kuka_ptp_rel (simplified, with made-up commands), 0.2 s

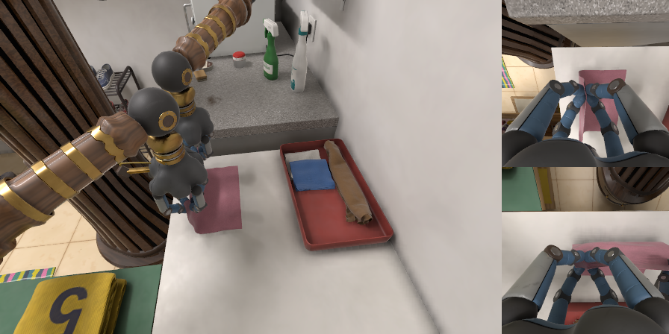R joints 53 70 -95 122 72 -98 -1, 547 -190 917, -3 -1 -100, 34 94 -2, 6, tips 0 -14 175, 9 -2 174, -1 12 175, -10 2 174. L joints 20 86 -104 116 86 -85 -14, 480 -19 923, -9 11 -99, 35 93 8, 3, tips 0 13 175, 11 -1 174, 0 -10 174, -10 2 173. Torso joints 345. Base. Camera 834 -444 1419, -26 62 -74, 94 33 -5

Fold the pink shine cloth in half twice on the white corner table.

R: PTP_REL {A1 -4.53, A2 2.16, A3 -0.23, A4 -6.74, A5 5.44, A6 -0.79, A7 -1.25}
R: GRIP(0.0)
R: SET_thumb({thumb_x 0.0, thumb_y -3.0, thumb_z 2.0})
R: SET_index({index_x 6.0, index_y -0.1, index_z 3.2})
R: SET_middle({middle_x 0.0, middle_y 5.1, middle_z 3.1})
R: SET_ring({ring_x -5.1, ring_y 0.1, ring_z 4.1})
L: PTP_REL {A1 1.67, A2 -1.25, A3 0.57, A4 -4.51, A5 4.65, A6 0.64, A7 -7.16}
L: GRIP(0.0)
